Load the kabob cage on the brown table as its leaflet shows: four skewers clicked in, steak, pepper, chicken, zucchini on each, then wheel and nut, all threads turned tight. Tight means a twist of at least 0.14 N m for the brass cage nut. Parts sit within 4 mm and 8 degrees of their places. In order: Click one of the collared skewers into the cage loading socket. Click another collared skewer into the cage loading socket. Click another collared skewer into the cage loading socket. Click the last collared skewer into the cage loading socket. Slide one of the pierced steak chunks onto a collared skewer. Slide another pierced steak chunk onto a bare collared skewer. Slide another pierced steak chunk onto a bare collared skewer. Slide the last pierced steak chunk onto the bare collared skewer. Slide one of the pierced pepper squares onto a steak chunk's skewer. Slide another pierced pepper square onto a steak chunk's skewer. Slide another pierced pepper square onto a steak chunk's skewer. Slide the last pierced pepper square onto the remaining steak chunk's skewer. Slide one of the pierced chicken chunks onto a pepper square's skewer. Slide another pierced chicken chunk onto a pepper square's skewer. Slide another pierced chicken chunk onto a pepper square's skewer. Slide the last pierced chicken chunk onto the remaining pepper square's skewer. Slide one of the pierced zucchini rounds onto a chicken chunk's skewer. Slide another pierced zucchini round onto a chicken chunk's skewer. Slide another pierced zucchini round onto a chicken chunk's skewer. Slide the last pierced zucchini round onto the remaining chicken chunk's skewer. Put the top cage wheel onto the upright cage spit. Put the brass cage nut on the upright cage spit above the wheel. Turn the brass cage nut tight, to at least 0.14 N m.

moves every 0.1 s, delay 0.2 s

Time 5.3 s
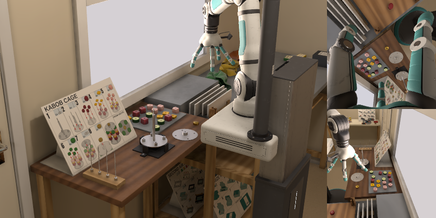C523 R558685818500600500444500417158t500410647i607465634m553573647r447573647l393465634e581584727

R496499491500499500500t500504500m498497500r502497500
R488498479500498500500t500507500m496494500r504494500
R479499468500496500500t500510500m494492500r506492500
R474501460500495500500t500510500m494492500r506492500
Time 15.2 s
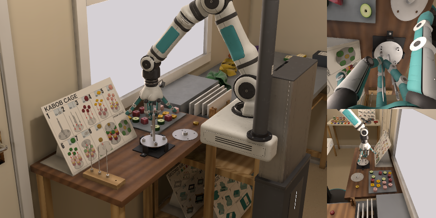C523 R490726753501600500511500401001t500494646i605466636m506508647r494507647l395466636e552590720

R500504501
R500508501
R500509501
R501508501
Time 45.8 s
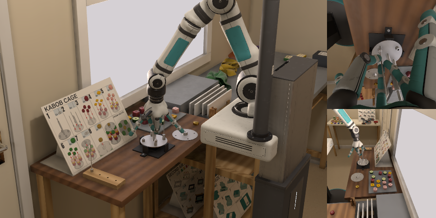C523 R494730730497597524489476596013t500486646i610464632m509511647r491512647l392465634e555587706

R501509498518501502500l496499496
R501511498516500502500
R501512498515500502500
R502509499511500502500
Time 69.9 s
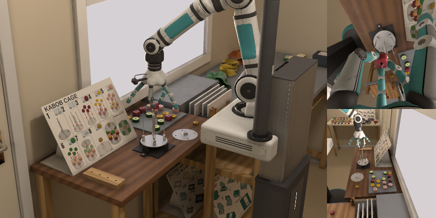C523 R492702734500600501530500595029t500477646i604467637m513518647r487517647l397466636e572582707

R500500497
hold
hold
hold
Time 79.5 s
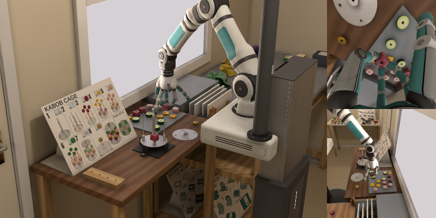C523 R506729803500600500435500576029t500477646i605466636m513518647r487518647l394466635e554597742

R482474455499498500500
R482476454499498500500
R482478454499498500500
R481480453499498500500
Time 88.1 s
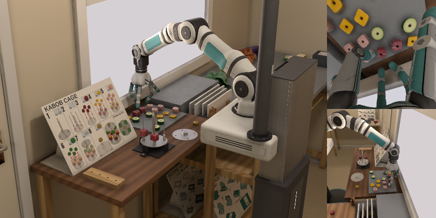C523 R476741833500600500410500543042t500471647i611464631m517523646r483524647l388463629e535634763

R501515499
R501508499
hold
hold
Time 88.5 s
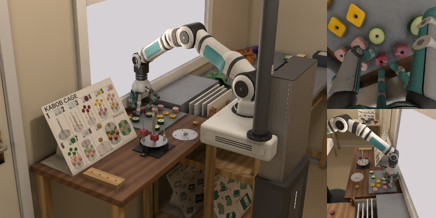C523 R476750833500600500410500543044t500470647i611464631m517524646r482524647l388463629e534638765

hold
Rt500504500i502499498m498498500r502497500
Rt500506500m498497500r503496500
Rm498497500r503496500
Rt500506500m498496500r503496500
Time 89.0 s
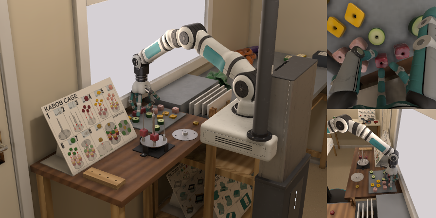C523 R476750833500600500410500543039t500474647i611464631m516522646r484522647l388463629e534638765

Rt500506500m497496500r503496500
Rt500506500r503496500
Rt500501499r501499499
Rt500504498i501500499m498498499r502497498l502501501
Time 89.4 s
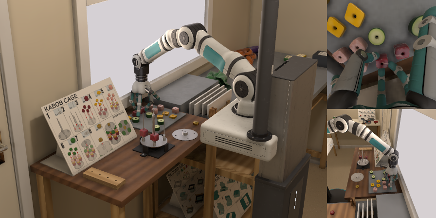C523 R476750833500600500410500543030t500479648i611464631m514519647r486519648l388463629e534638765

R501492499i499500501l504501504
R501479499i498501501l505502504
R502466496i498501501l505502504
R504458488500499500500
R507458478500498500500t500503498i496501503l503501502
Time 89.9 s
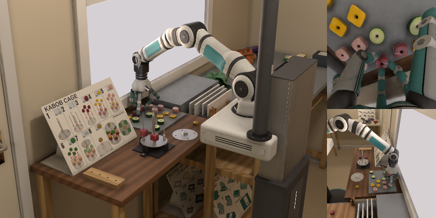C523 R476744833500600500410500543029t500480647i608465633m514519647r486519647l392465633e535632763

R511463467500497500500
R513469459500497500500
R513473456500496500500
R514476454499496499500
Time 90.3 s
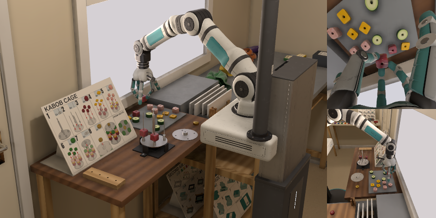C523 R479727822500600501409499540029t500480647i605466636m514519647r486519647l396466636e541614753

R515479453499496499500
R515481453499496500500
R515482452499496500500
R515483452499497500500
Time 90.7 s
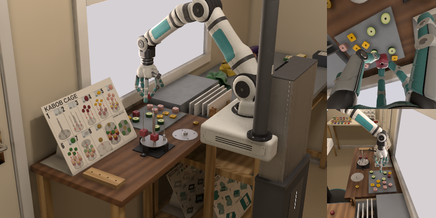C523 R485718801500600501406500535029t500480647i604466636m514519647r486519647l396466636e549599739

R515484451499496499500
R515485451499496499500
R515486451499496500500
R515487451499496500500
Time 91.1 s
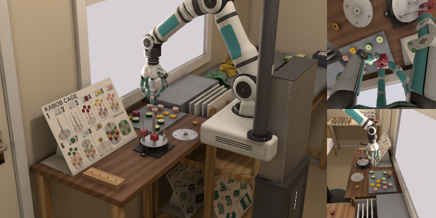C523 R492711780500600500404500529029t500480647i604466636m514519647r486519647l396466636e558589725

R515487451499496500500
R515488452499496500500
R515489454499496500500
R513491462499497499500
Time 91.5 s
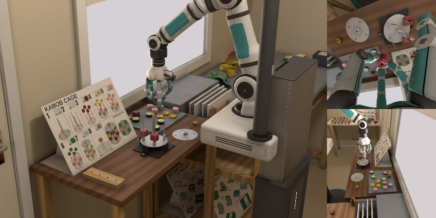C523 R498705758500600500403499524029t500480647i604466636m514519647r486519647l396466636e570583712

R509493473499498499500
R505496485
R502498494
hold
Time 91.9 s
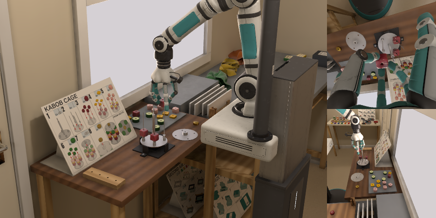C523 R503702743500600500402500520029t500480647i604466636m514519647r486519647l396466636e578581706

R501500501
hold
hold
hold
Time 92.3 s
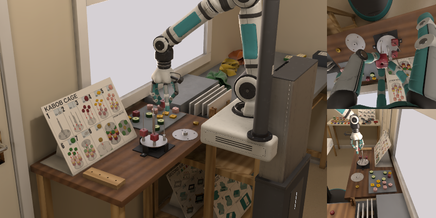C523 R503702742500600500402500520029t500480647i604466636m514519647r486519647l396466636e578581706

R502499502
hold
hold
R501500500
hold
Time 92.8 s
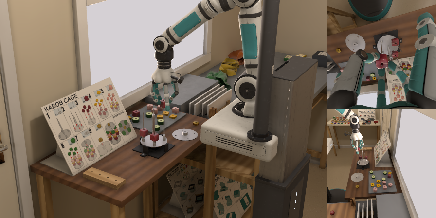C523 R503702743500600500402501520029t500480647i604466636m514519647r486519647l396466636e578581706

R501501500
R502506500
R503511500
R502513500
R502513500
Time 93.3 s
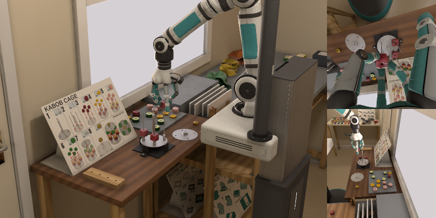C523 R503704743501600500402501520029t500480647i604466636m514519647r486519647l396466636e576581707

R501516501
R501520501501500501500
R502529501500500504500
R503537500500500506500
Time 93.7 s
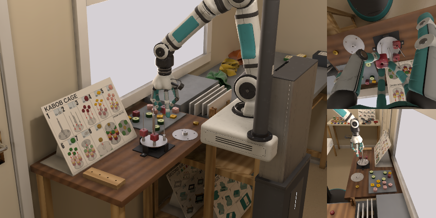C523 R503711743500600500402500520029t500480647i604466636m514519647r486519647l396466636e572582709

R503540501500500507500
R503539500500500507500
R503532500
R502522500500500502500
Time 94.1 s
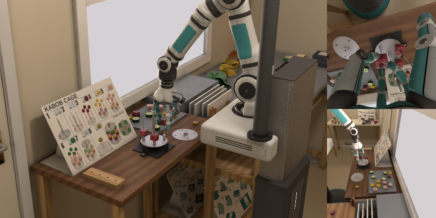C523 R504728743492600499402493520029t500480647i604466636m514519647r486519647l396466636e562585715

R501511500
hold
hold
hold
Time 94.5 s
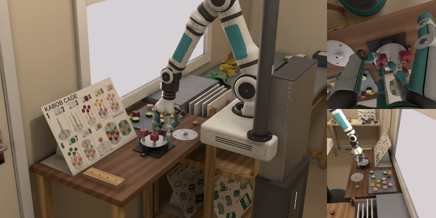C523 R504736743490599499403490520029t500480646i604466636m514519647r486519647l396466636e558587717

hold
R501500501500500501500t500501500m499499499r501499499
R502500501500500502500t500500501m500499500r500499500
Rt500499500m500501500r500501500
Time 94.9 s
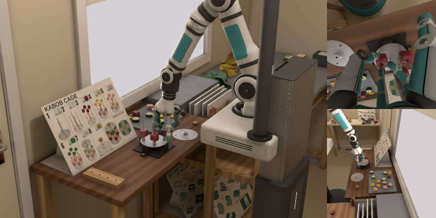C523 R504736743489599500403489520029t500480647i604466636m514519647r486519647l396466636e558587718

R501499500m501501500r499501500
Rt500499499m501501500r499501500
R501497500t500498500m501502500r499501500
R501486500t500497500m501502500r499502500
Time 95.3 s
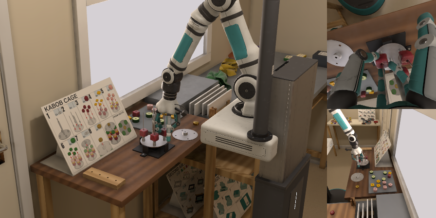C523 R504736743488599500403488520032t500478647i604466636m515520647r485520647l396466636e558587717

R501473500t500497500i503499498r499501500l497499498
R502463500i506498496l494498496
R502459501t500498500i506498495m500499500l494498495
R501458503t500499500i505499496m500499500l496498496
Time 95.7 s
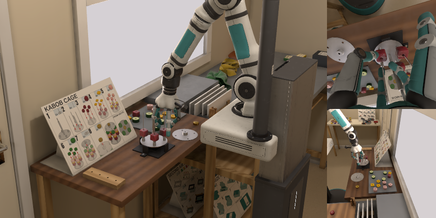C523 R504726743488599500403488520037t500475647i607465634m516522647r484522647l392465634e567583713

R500461507i503499497r501500500l498499498
R499475524500497499500i502499498
R497491543500495498500
R494500552500494497500i503499497
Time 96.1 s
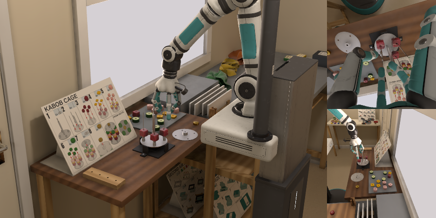C523 R504710747488599500402488518037t500474647i611464631m516521647r485522647l390464632e577581708

R492502553501494498500
R490503552501494498500l499500499
R487504550501494498500
R484506549501495498500
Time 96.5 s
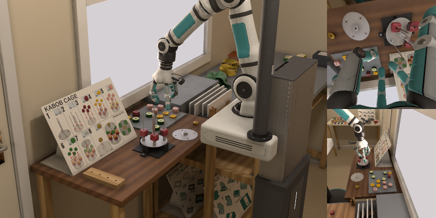C523 R500711770492600499401492509036t500474647i611464630m516521647r485522647l388464630e566585719

R482507548502495498500l498499498
R480508547502494498500
R478509545501494498500
R476512543501494499500l499500499
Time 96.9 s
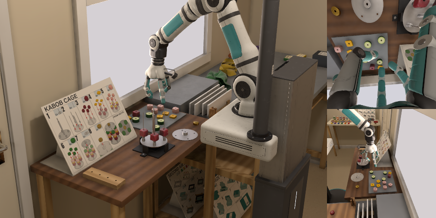C523 R491714791495600499400495500036t500474647i612464630m516521647r485522647l388463630e554593734

R474514541501494499500
R472517539501495499500
R471520536501495499500
R473525531501496499500
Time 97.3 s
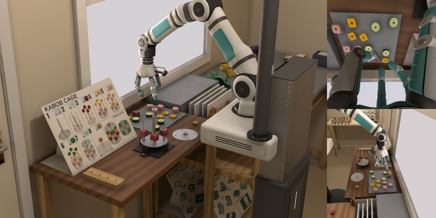C523 R479721810498600499400498491036t500474647i612464630m516521647r485522647l387463629e543608747

R477529525501497499500
R486527516501498500500
R493521507
R498511502501499501500
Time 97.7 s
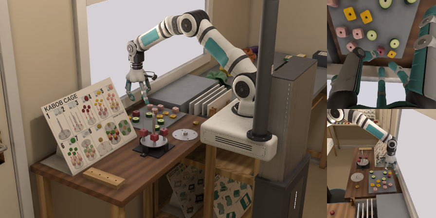C523 R469733821500600499401500486036t500474647i612464630m516521647r485522647l387463629e534625756

hold
hold
hold
hold
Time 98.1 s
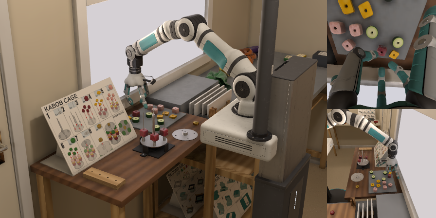C523 R469736822500600500401500485036t500474647i612464630m516521647r485522647l387463629e533627757

hold
R501499498
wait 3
R501509500t500497500m501503500r498502500
R502519500t500496500m502503500r497503500
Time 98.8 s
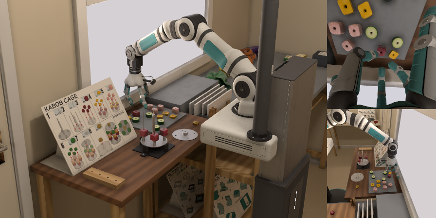C523 R469736821500600500401500485036t500474647i612464630m516521647r485522647l387463629e533626757

R502525500m502503500
R501524500
R501520500
R501515500
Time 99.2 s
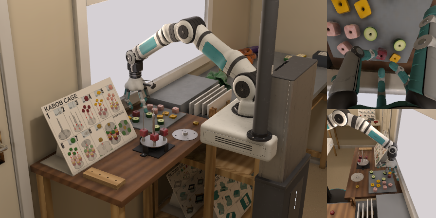C523 R469744822500600500401500485043t500470647i612464630m517524647r483524647l387463629e531632759

R501507499
hold
R501499500
hold
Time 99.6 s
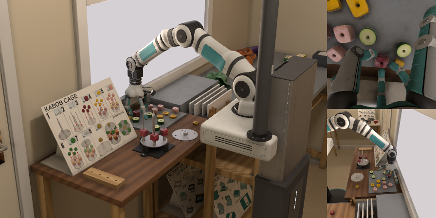C523 R469750821500600500401500485044t500470647i612464630m518524647r482525647l387463629e530634759

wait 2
Rt500503500i501500499m498497500r503496500
Rt500505500m497496500r504495500
Rt500505500m497495500r504495500
Rt500505500m497495500r504495499
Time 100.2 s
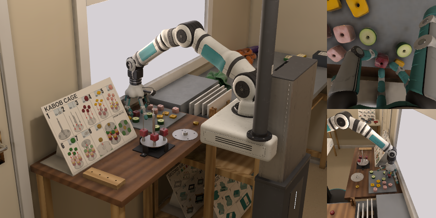C523 R469750822500600500401500485039t500473647i611464631m516522647r484522647l387463629e530634760

Rt500505500m496495499r504495499
Rt500505500m496495500r503495500
Rt500502499m498498499r501498499l501500501
Rt500503498i500500499m498498498r502498498l504501503
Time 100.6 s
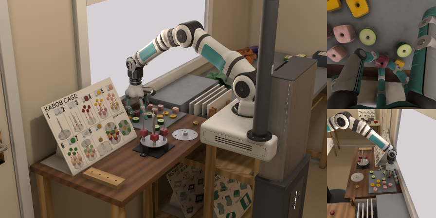C523 R469750822500600500401500485029t500477647i611464631m514518647r487518647l387463629e530634760

R501492499i499500501l504501504
R501478499i499500501l505501504
R502464496l505502504
R505456489i499500500l502501502
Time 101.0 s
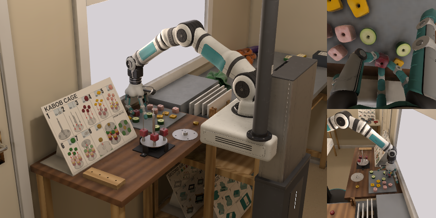C523 R469746822500600500401500485029t500477647i608465633m513518647r487518647l390464632e531632759

R507455480500499500500
R510459469
R513465461500498499500i497501503
R515469457
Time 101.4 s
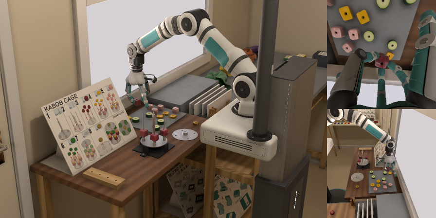C523 R471728813499600500401499484029t500477647i607465634m513518647r487518647l393465635e537616751

R515473455499498500500
R515476454499498500500i501500499
R516478453499498499500
R516480452499498499500
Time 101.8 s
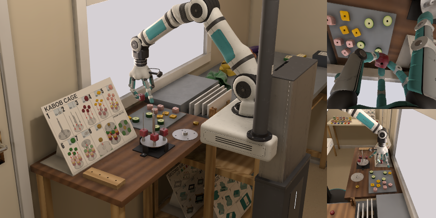C523 R478716794499600501402499481029t500477647i605466636m513518647r487518647l392465634e545600737

R516481451499497500500
R517482451
R517484452499498499500
R516485453499498499500
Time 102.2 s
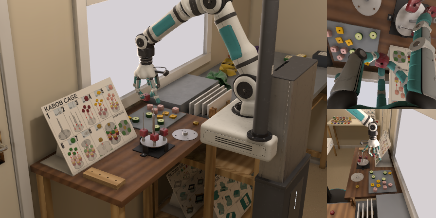C523 R485707772499600500402500478029t500477647i604466637m513518647r487518647l392465634e556589723

R514488459499498500500
R511491470
R506495483
R503498494
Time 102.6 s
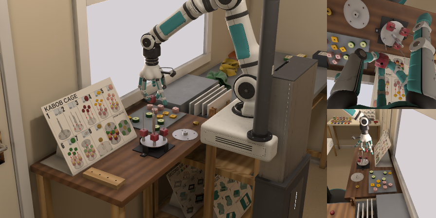C523 R491702755500600500403500476029t500477647i604466637m513518647r487518647l392465634e565584713

hold
R501499501500499500500
hold
R501499500500500500500
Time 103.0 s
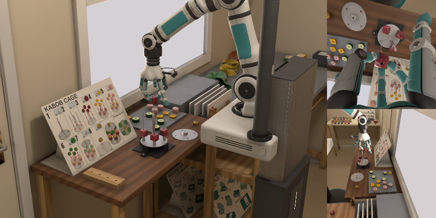C523 R491702753500600500403500475029t500477647i604466637m513518647r487518647l392465634e566584713

R502503500
R502509501
R502513502500499500500
R502513501
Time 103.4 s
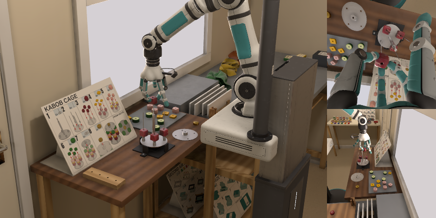C523 R491704753500600500403500475029t500477647i604466637m513518647r487518647l392465634e565584713

R501514501
R501517500
R502524501498500500500
R502533501495500500500
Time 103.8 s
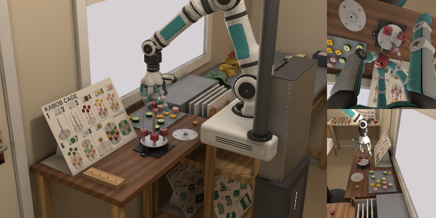C523 R491711754500600500403500474029t500477647i604466637m513518647r487518647l392465634e561585715

R501539502494500500500
R501540502494500500500
R502535502495500500500
R502527501
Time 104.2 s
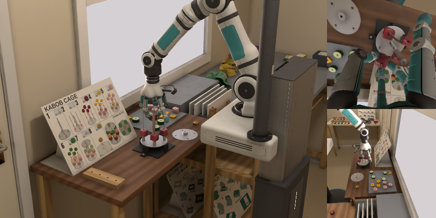C523 R491728754501600492403499474029t500477647i604466637m513518647r487518647l392465634e551591723

R502517500
hold
R501500500
hold
